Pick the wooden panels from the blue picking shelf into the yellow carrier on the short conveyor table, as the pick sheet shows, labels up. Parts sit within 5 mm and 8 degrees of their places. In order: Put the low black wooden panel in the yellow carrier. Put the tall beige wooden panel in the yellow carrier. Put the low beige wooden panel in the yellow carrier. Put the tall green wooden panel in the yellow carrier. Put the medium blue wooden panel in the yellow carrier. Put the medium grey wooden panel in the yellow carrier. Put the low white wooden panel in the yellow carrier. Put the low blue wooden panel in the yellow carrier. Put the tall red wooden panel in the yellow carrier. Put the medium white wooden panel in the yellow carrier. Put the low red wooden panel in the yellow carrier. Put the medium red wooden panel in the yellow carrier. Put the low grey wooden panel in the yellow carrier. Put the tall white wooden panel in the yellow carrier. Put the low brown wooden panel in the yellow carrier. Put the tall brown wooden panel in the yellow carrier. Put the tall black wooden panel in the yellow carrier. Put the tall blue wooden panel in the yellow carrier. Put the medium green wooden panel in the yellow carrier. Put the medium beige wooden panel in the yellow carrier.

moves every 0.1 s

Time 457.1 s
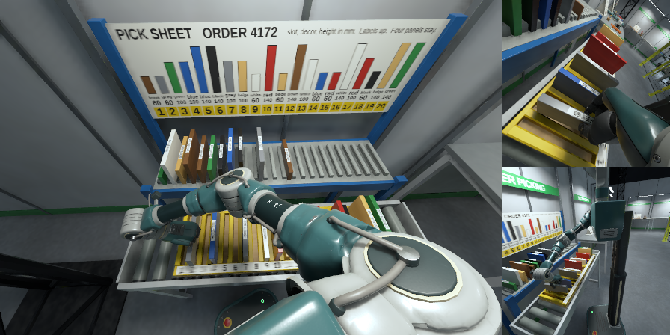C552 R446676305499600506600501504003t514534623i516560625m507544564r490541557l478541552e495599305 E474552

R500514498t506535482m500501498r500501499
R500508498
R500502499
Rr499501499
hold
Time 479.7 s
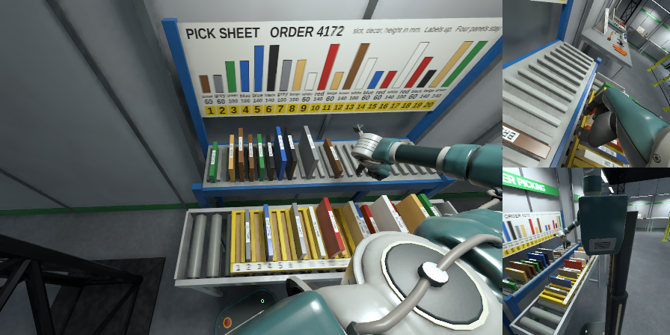C552 R612645359498598518600501504015t515526624i515567626m506544574r490540566l478539559e614553284 E474552

R471498548
R472499545
R474499541
R478499535
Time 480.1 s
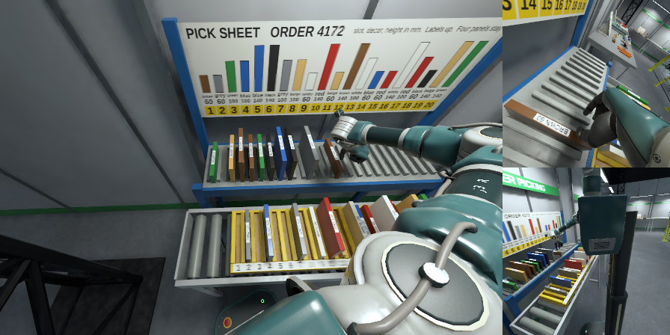C552 R601644377498598518600501504015t515526624i515567626m506544574r490540566l478539559e605558299 E474552

R482500528
R487502521
R491505515e484503516
R495509507
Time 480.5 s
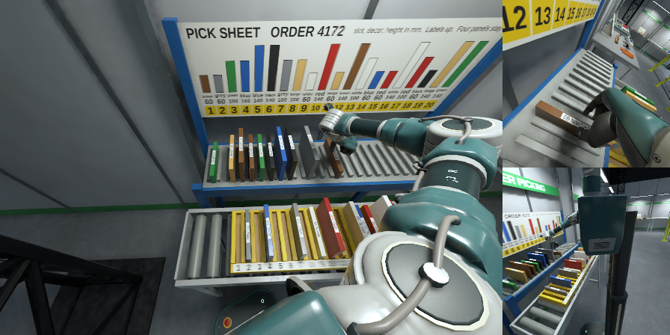C552 R595646387498598518600501503015t515526624i515567626m506544574r490540566l478539559e597561308 E474552

R498512502
R499514498
R500513498
R499510498
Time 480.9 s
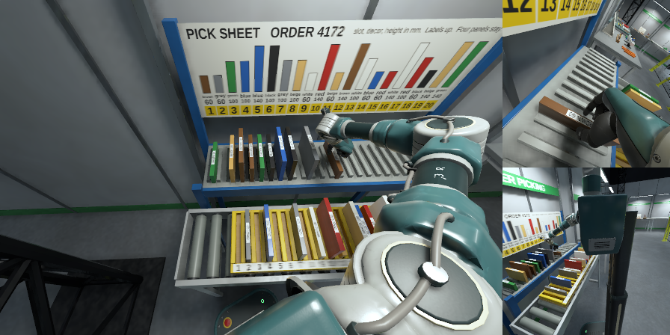C552 R595651388498598518600501503015t515526624i515567626m506544574r490540566l478539559e595563310 E474552

R499506498
R499502498
hold
hold
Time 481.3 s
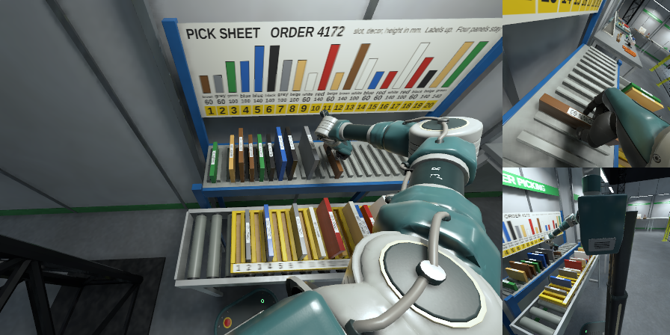C552 R595653388498598518600501503015t515526624i515567626m506544574r490540566l478539559e594564311 E474552

R500499499
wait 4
R500499497
hold
R500498497
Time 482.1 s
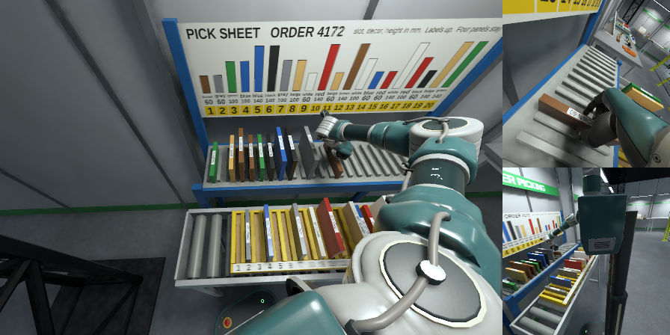C552 R595654388498598518600501503015t515526624i515567626m506544574r490540566l478539559e594564310 E474552

hold
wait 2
Rt500505500i500494500
hold
Ri500494500
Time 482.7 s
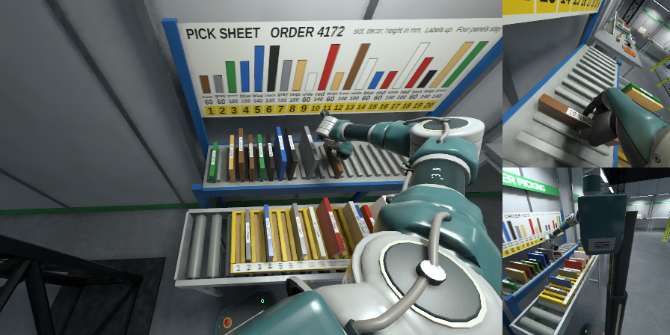C552 R595653388498598518600501503009t515529624i515564626m506544574r490540566l478539559e594563310 E474552

Rt500504500i501493500
Rt500504500i500497500
Rt500501500i500497499
Rt501515495i502483493m500500498r500500498l501500499
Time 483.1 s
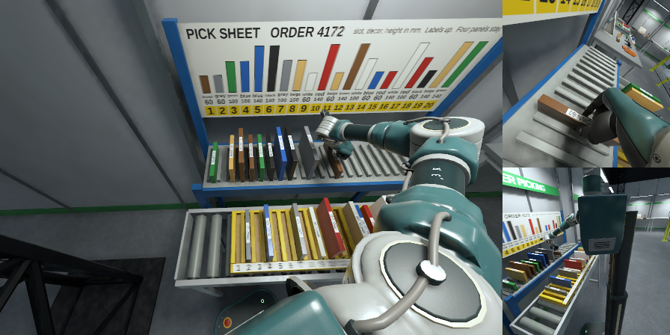C552 R595653388498598518600501503007t515531625i515561626m506544574r490540566l478539559e594563310 E474552

Rt503529488i506469485m500500497r500500497l501500497
Rt505539480i508462478
Rm500500497r500500497
R499492497m500500497r500500497l501501498
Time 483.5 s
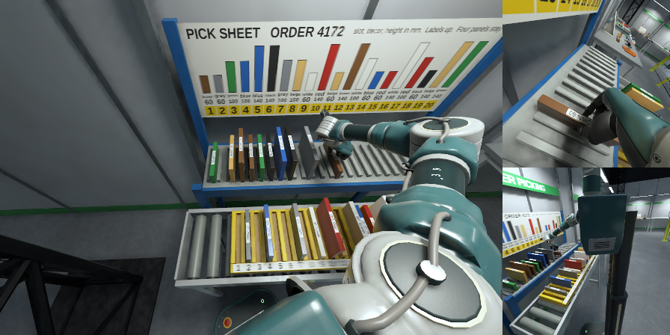C552 R595653388498598518600501503004t515533624i516559625m506544571r490540563l479539557e594563310 E474552

R500479496i508462478m500500497l501501498
R498470488m500500497r500500497l501501498
R495469475m500500497r500500497l500500498
R491478459
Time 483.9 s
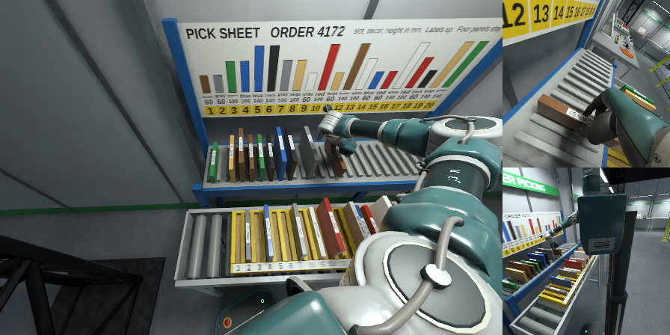C552 R594644383498598518600501504003t515534624i516560626m506544568r490540560l479540554e600559305 E474552

R489489448499500500500m500500497r500501497l500500498
R487497442498500500500
R486500441497500500500
R485501440m500501498r500501499l500501499
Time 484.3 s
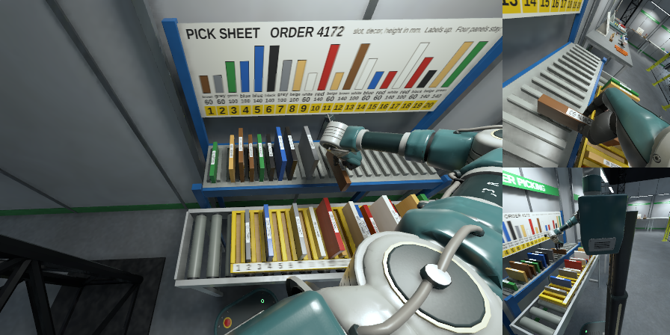C552 R590641362499599517600501504003t515534624i516560626m507544565r490541557l479540552e609556294 E474552

R485500440498500499500
R486500439498500499500
R486500440498500500500m500500499r499501499l500501499
R486500440496500500500
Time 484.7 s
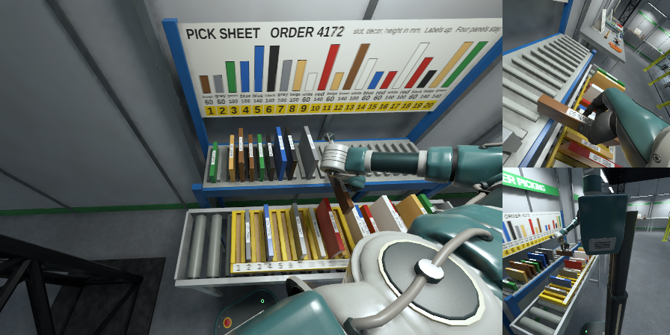C552 R584642338500599515600500504004t515534624i516560626m507545563r490542557l478541551e614554286 E474552

R485499443494500500500e507497486
R475499459494500500500e498504502
R459500485e486513529
R445502502e473518549
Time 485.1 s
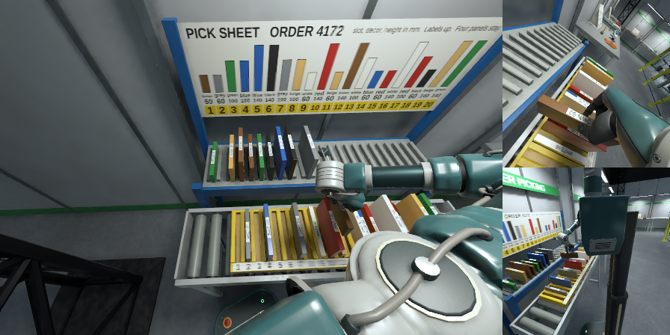C551 R574641323500600509600500504004t515534624i516560626m507545563r490542556l478542551e613554288 E474552

R439505504e463520555
R439507497
R440508490
R441509487499500500500
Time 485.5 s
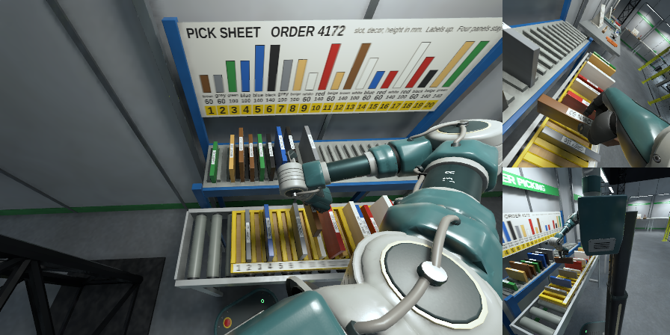C552 R550644321500600508600500504004t515534624i516560626m507545563r490542556l478542551e597563308 E474552

R442509487
R442509488e443518535
R441509488e436506535
R441509489e430498532
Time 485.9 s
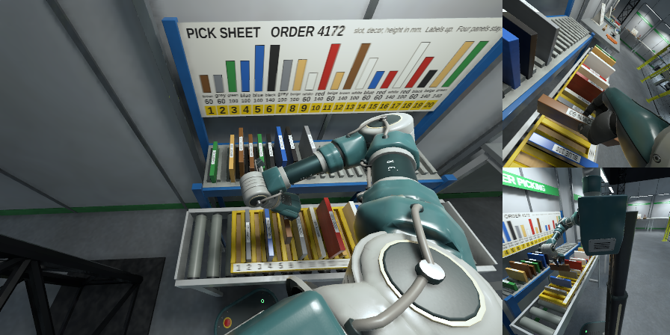C552 R527648317500600507600500504004t515534624i516560626m507545563r490542556l478542551e573570324 E474552

R442509489e430496525
R443512489e430498517
R445517489e435507508
R448522489500500500500e443515501
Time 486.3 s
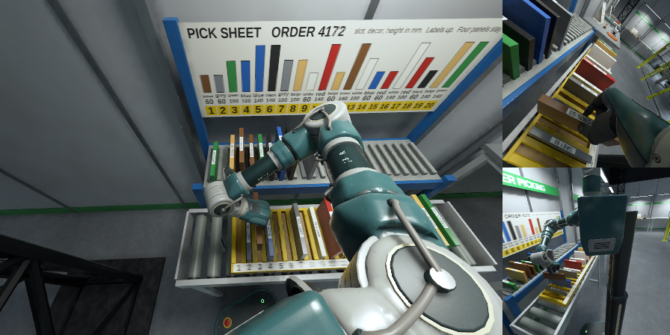C552 R504653313500600507600500504004t515534624i516560626m507545563r490542556l478542551e544571332 E474552

R453525489
R463526489
R477528487
R490526488
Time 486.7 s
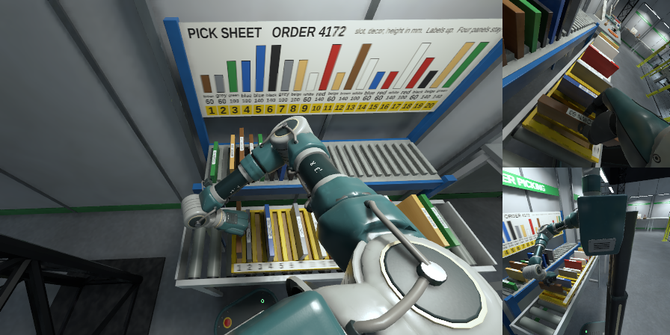C552 R489664308501600507600499503004t515534624i516560626m507545563r490542556l478542551e528580329 E474552

R498520490
R500512493
hold
hold
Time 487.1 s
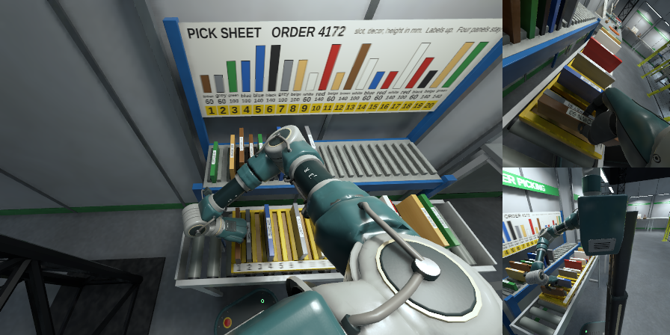C552 R488671306500600507600499504004t515534624i516560626m507545563r490542556l478542551e525584327 E474552

hold
hold
hold
R500500500
hold
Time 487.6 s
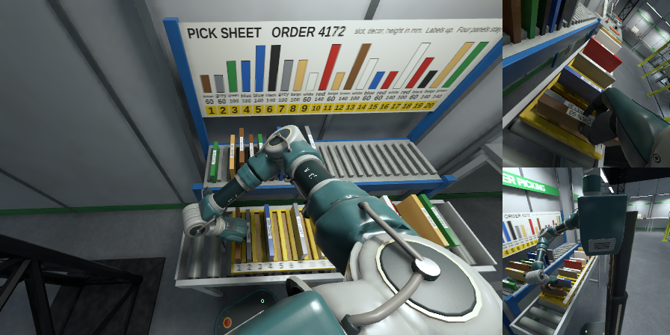C552 R489671306500600507600500504004t515534624i516560626m507545563r490542556l478542551e526584327 E474552

hold
hold
R500504498500501499500
R500508498500501498500
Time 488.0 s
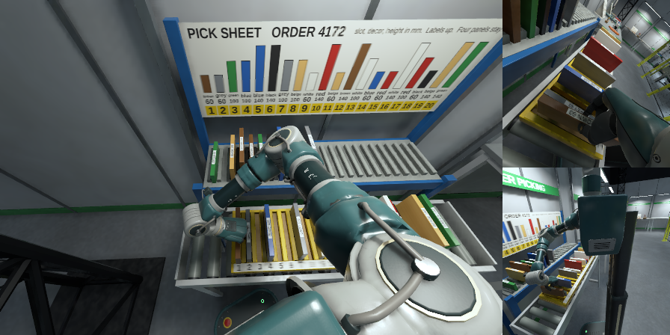C552 R489672306501600507600499503004t515534624i516560626m507545563r490542556l478542551e525584327 E474552

R500512498
R500513499
R499514499
R499513500
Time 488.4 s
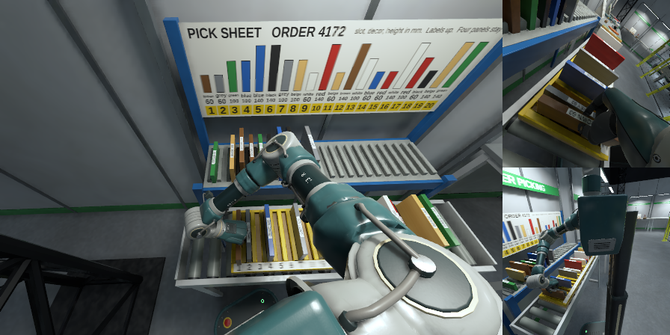C552 R489678306502600507600498503004t515534624i516560626m507545563r490542556l478542551e524587325 E474552

R499511503
R500508508
R500505510
R500503510
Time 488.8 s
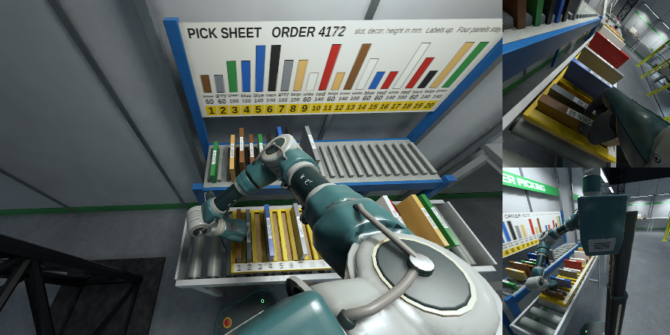C552 R489681310502600507600498503004t515534624i516560626m507545563r490542556l478542551e524589324 E474552

R499503505502500500500
R499504499504500500500
R500507496505500500500
R500508493505500500500
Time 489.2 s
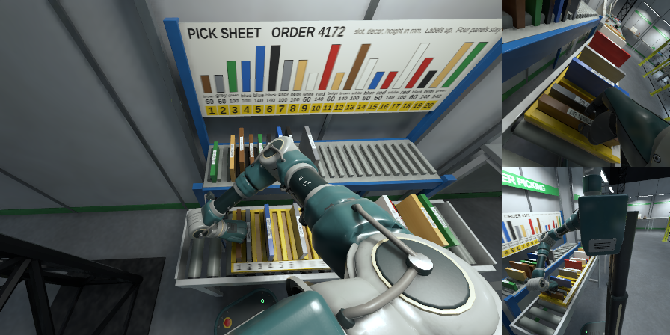C552 R489683310502599511600498502004t515534624i516560626m507545563r490542556l478542551e523590324 E474552

R499506494
hold
hold
R500500498
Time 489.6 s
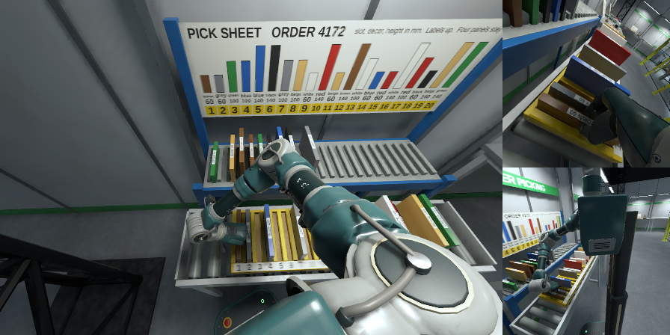C552 R489684309502599513600498502004t515534624i516560626m507545563r490542556l478542551e522591323 E474552

hold
Rt503519493i504478491
Rt499500500i500499500
Rt499499500i499501500
Rt499499500i498502500
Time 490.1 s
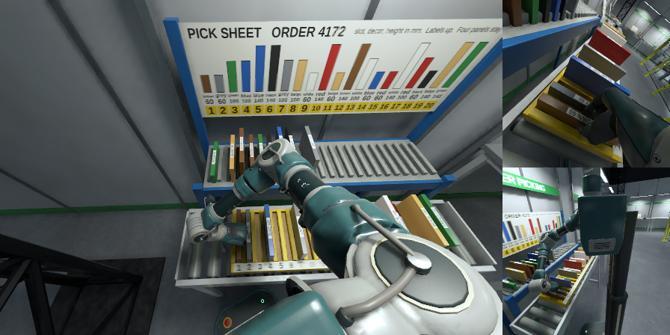C552 R489684308502599513600498502006t516532624i516561626m507545563r490542556l478542551e522591323 E474552

Rt500499499i499502499
Rt500498499i500502499
Rt500494500i500506499m500498503r500500503l500499503
Ri500505500m500498505r500499504
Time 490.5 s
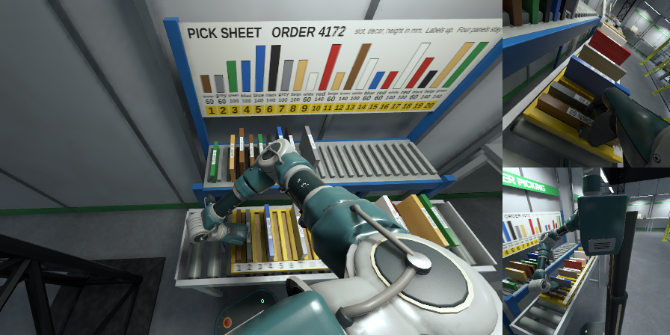C552 R489684308502599513600498502010t515529623i516564625m507545563r490542556l478542551e522591323 E474552

Rt500497501m500499508r500498508l501498506
Rl500499503
Ri499502500m500500505l500500503
Rr500500502l500500502
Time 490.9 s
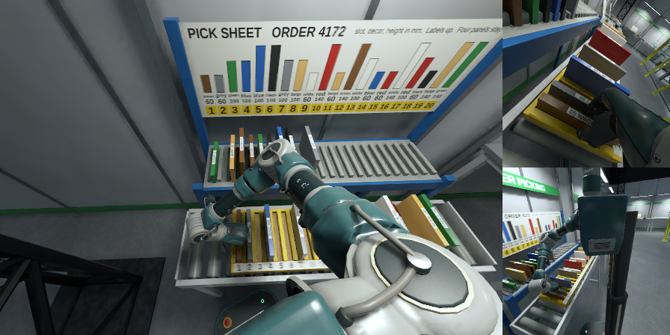C552 R489684308502599513600498502014t515526624i515567625m507543571r490540564l478540556e522591323 E474552

R500493499m500500502r500500502
R500480499m499500502
R500466505i500500501m499501502l501500501
R500458516i500499500
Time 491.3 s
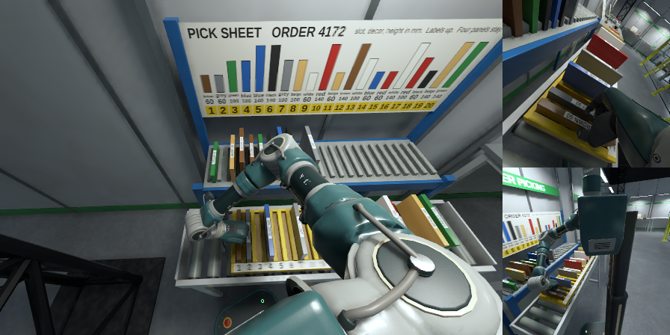C552 R489677309502599513600498503015t515526624i515569625m506543574r490540566l478540558e523587325 E474552

R501455527i500498500
R501456532500500501500l500499501
R501456533
R501457534499500501500
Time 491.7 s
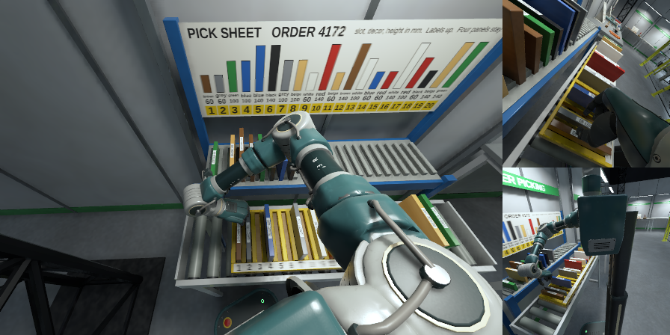C552 R489659321500599513600499503014t515526624i515568625m506544574r490540566l478539559e530574331 E474552

R501457534
R501457534e509459507
R500456534500499500500e506458505
R500456535500499501500e510463503
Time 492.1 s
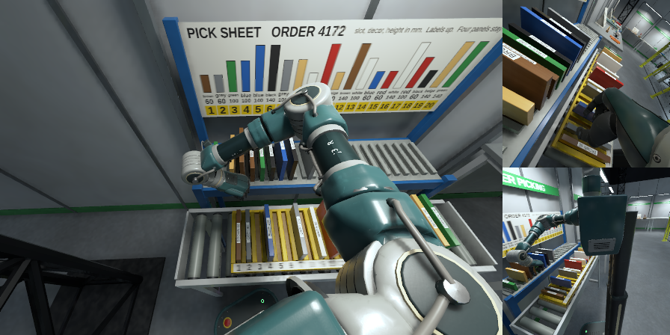C552 R489641335499599512600500503014t515526624i515568625m506544574r490540566l478539559e535559333 E474552

R501459536
R502463539e505466499
R501471544500500500500e499473499
R501482549500500500500e498486499
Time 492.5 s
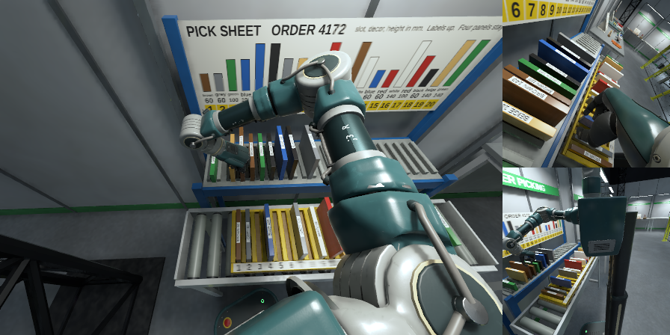C552 R490626352498599511600501504014t515526624i515568625m506544574r490540566l478539559e537545333 E474552

R501493551
R502501550
R501502544
R501502536
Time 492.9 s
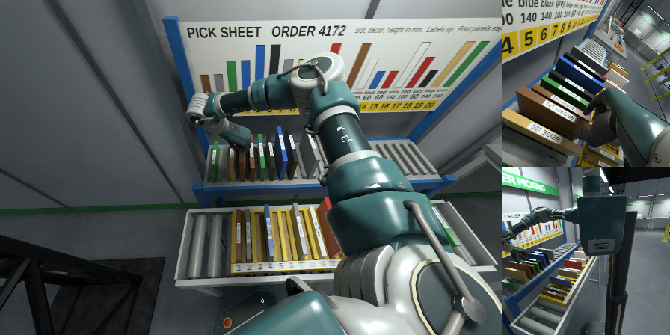C552 R491625372498599510600501504014t515526624i515568625m506544574r490540566l478539559e534547333 E474552

R500503527
R501506520
R500509512
R500512505
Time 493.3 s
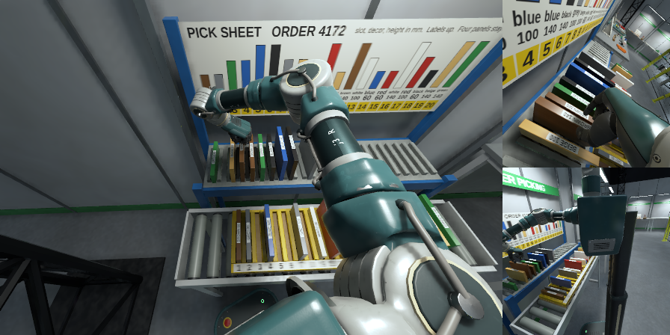C552 R491627382498599510600501504014t515526624i515568625m506544574r490540566l478539559e530550333 E474552

R500514500
R500514498
R499512498
R499509498
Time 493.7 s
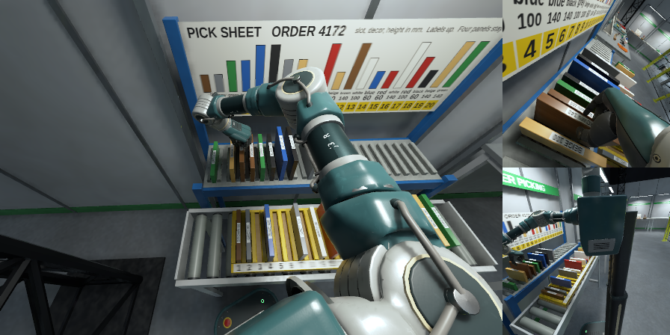C552 R491633382498599511600501504014t515526624i515568625m506544574r490540566l478539559e529553333 E474552

R499504498
R500501498
hold
hold
hold
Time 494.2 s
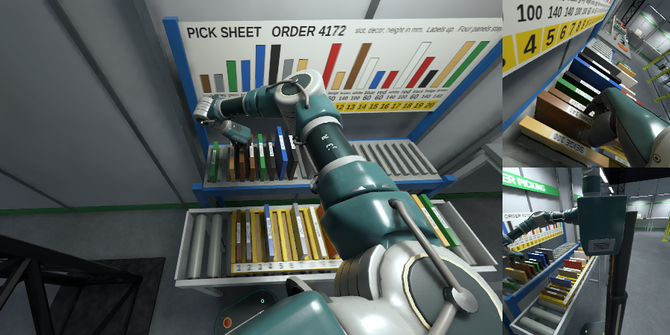C552 R491634382498599511600501504014t515526624i515568625m506544574r490540566l478539559e529554333 E474552

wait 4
R499499497
hold
hold
R500499499
Rt500502500i500497500
Rt500504500i500495500
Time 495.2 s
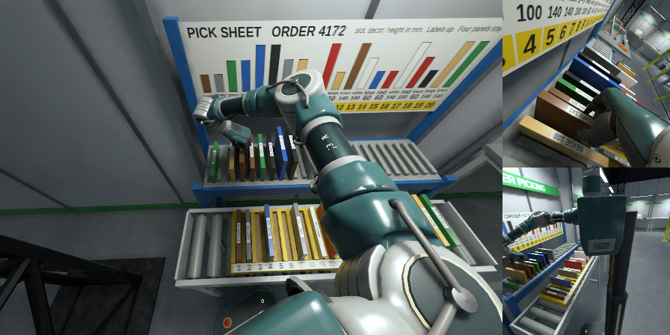C552 R491634382498599511600501504014t515527624i515567626m506544574r490540566l478539559e529554333 E474552

Rt500504500i500495500
Rt500504500i501494500
Rt500504500i501494500
Rt500504500i501494500
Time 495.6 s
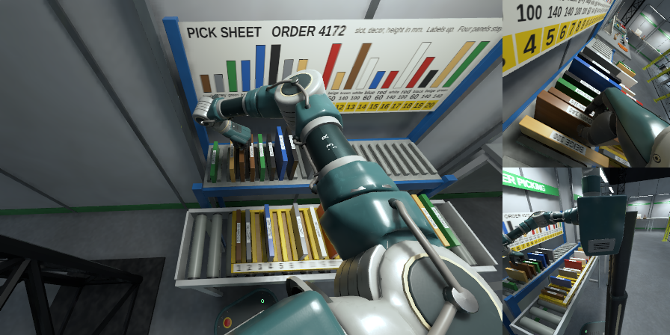C552 R491634382498599511600501504007t515531624i516562626m506544574r490540566l478539559e529554333 E474552

Rt500506498i500492497
Rt502521492i503478491m500500497r500501498l501500498
Rt504534484i507467482r500500497
Rt505538480i508464479l501501497
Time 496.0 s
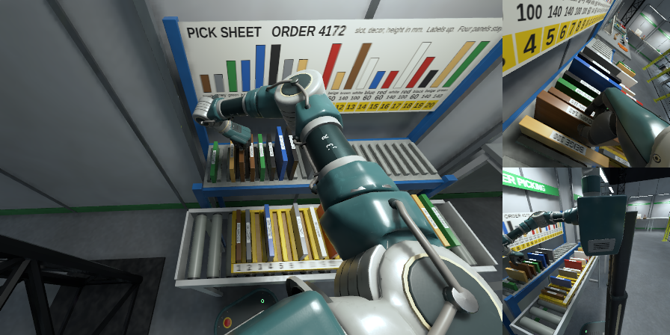C552 R491635382498599511600501504004t515533624i516559625m506544572r490540564l479539558e529554333 E474552

R500497498t505538481i508463479m500500497r500500497
R500486496m500500497r500500497l501500498
R500474491l500500498
R500471476500500500500m500500497r500500497l500500498
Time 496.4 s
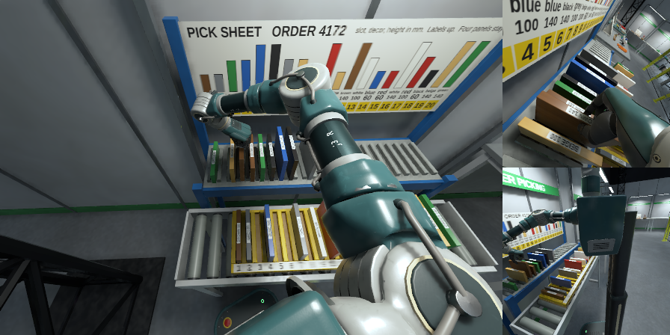C552 R491629380498599511600501504004t515533624i516559625m506544569r490540561l479540555e531551333 E474552

R501476459499500500500
R502485447498500499500m500500497r500501497l500501498
R502492442
R502497439498501499500i508463478m500500497r500501498l500501498e510496500
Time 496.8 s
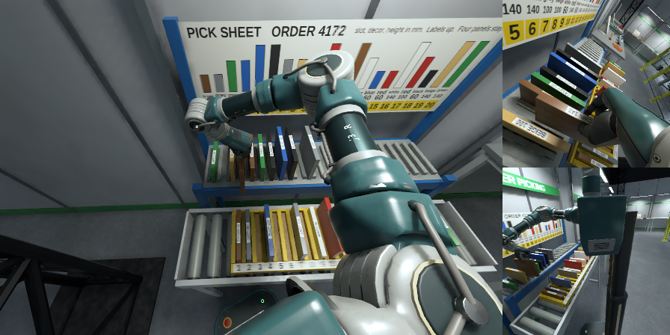C552 R492624359499600509600501504004t515533624i516559625m506545566r490541558l478541553e538545333 E474552

R501497439498501499500e506497500
R501497440497500499500m500500497r500501498l500501498e503494499
R502498440e498490499
R505498440497500499500e498490499
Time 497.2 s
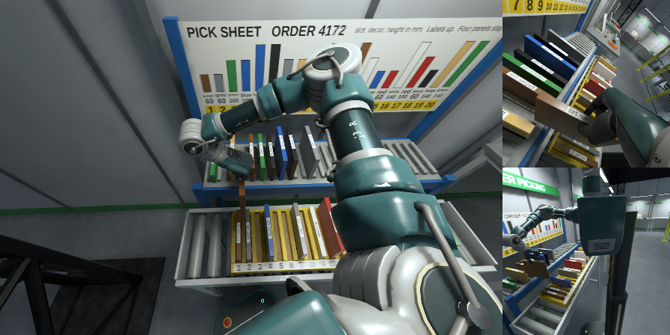C552 R493623336500600507600500504004t515533624i516559625m506545563r490542556l478542551e540543333 E474552

R512497444r500502499e502492499
R529499459497501499500e520497498
R545498477
R556499491498501500500
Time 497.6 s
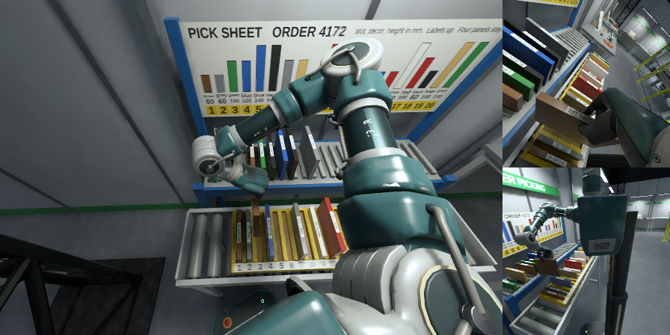C552 R507623322500600504600499504004t515533624i516559625m506545563r490543556l478542551e548540332 E474552

R559499499498500500500
R558498501
R557498501
R557498501499500499500
